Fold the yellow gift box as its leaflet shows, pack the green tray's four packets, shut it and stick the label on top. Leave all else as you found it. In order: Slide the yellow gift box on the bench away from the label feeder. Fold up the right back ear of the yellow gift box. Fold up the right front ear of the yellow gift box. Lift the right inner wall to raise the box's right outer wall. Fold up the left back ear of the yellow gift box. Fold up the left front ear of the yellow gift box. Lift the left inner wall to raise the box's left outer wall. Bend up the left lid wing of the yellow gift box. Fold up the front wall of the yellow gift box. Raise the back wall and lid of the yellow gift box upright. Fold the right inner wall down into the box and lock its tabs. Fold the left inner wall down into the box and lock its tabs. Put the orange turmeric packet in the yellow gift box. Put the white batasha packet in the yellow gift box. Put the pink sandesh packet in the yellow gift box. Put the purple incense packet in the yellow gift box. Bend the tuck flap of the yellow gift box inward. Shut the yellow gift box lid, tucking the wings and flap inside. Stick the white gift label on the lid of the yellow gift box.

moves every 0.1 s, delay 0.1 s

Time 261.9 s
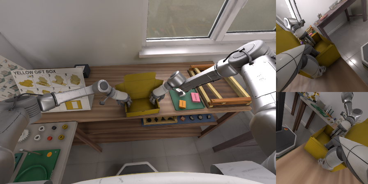C551 R534670360494600500404494473003t518543632i525564635m507562634r489561630e600558328 L478670353507600502400507497003t518455631i525435635m506436634r489437630e388594301

Rt492527487 Lt501474487
Rt492527487 Lt501474487
Rt492527487 Lt500474487
R499500499t492527487 L501499501500501500500t500474487
R499500502500501500500t492527487 L502499505500502500500t500474487
R500500506500502500500t492527487 L502499511500502500500t500474487
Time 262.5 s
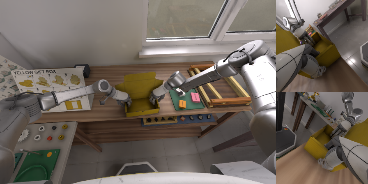C551 R534670360494600500404494473003t518543632i525564635m507562634r489561630e600558328 L478670353506600502400506497003t518455631i525435635m506436634r489437630e389593302

R500500509500503500500t492527487 L502499516500503500500t500474487
R501500510500503501500t492527487 L503499517500504500500t500474487m500507497
R501500509500503501500t492527487 L502499516501504500500t500474487
R500500507500503500500t492527487 L502499513501503500500t500474487
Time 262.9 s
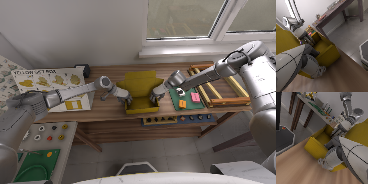C551 R535670364494600500403494477003t518543632i525564635m507562634r489560630e600559328 L478670359506600501400506502003t518455632i525435635m506436634r489437630e394594305

Rt492527487 L502499507t499475487
Rt492527487 Lt499475487
Rt492527487 Lt499474487
Rt492527487 Lt499474488i497516494
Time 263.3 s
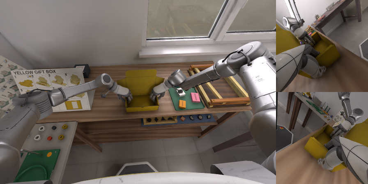C551 R535670366494600500402494480003t518543632i525564635m507562634r489560630e599559328 L478670363506600501400506504003t518455632i525435635m506436634r489437630e397595306

Rt496518493i498486495m500494497r500499500 Lt499475488
Rt498506498i500496499m500498499 Lt499475487
Rt500499500i500501500m500501500r500501500 Lt499474487
Lt499475487
Ri500501500m500501500r500501500 Lt499475487r500503499
Rt500500499i500501500m500501500r500502500 Lt498475487
Rt500498500i500503500m500504500r500504500 Lt498475487
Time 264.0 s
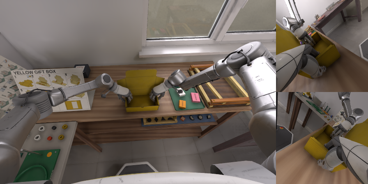C551 R535670366494600500402494480008t517540633i525565635m507563634r489561630e599559328 L478670363506600501400506504003t518455632i525435635m506436634r489437630e397594306

Rt499492500i500508499m500507500r500508501 Lt498475487
Rt498487501i500509500m500509501r500511501 Lt498475488m500508496
Rt498488501i500506500 Lt498475488
Rt499494501m500504501 Lt498475488
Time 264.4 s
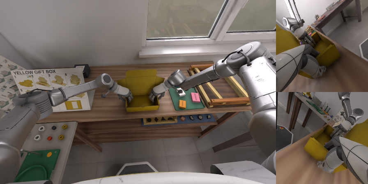C551 R535670366494600500402494479023t516532633i525573635m507571635r489570631e599559328 L479670363506600501400506504003t518455631i525435635m507436634r489437630e397595306

Rr500502500 Lt498475488
Lt498475487
Lt497475487
Lt497475488
Lt497475488
Lt497475488
R500498499 Lt497475488
R500492499e497495502 Lt497475488
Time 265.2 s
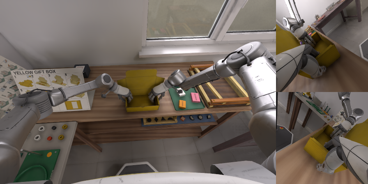C551 R535670366494600500402494479032t515526634i525575635m507574635r489575631e599559328 L479670363507600501400506504003t518455632i525435635m507436634r489437630e397595306

R500474499501501500500e501478502 Lt497475488i498516494
R500459499501503500500e507468500 Lt497475488
R500459499500509500500 Lt496476488
R500467498499515500500t500498500i500502500m500503500r500503500 Lt496476488
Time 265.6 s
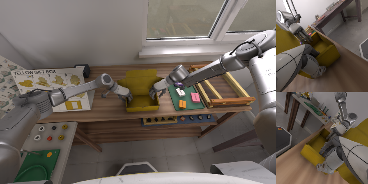C551 R535658366494600501402494483032t515526634i525575635m507574635r489575631e601550327 L479670363507600501400506504003t518455632i525435635m507436634r489437630e397595306

R499477497499517501500t499494500i500506500m500506500r500506500 Lt497474488i498517494m499510496
R497484496500518501500t499491500i500509500m500509500r500509500 Lt496474488
R493489493500518500500t498490500i500510500m500510500r500510500 Lt496474488r500504499
R490492490500518500500t498489500i500510500m500511500r500511500 L499500499t496474487
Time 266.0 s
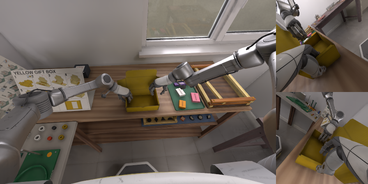C551 R534649365493600502401493510047t513519634i525583635m507582636r489583631e609542323 L479670363507600501400506504003t518455632i525435635m506436634r489437630e397595306

R487494488501518501500t498489500i500511501m499511500r500511500 Lt496474486
R486495486501518501500t498489500i500511501m499511500r500511500 Lt496474486
R485496485500518501500t498490500i500511500m500511500r500510500 Lt496474487r500504498
R484497485500518500500t499492500r500508500 Lt496474487
